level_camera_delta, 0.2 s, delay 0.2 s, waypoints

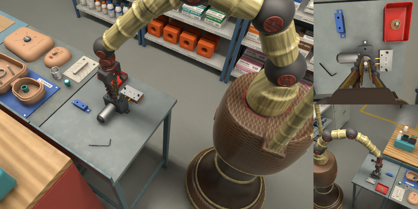R -201 918 723, 0 100 0, 55 0 84, 12. Base. Camera 1017, 0 81 58, 100 1 0

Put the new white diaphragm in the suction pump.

R498506501500499500497 B500500500
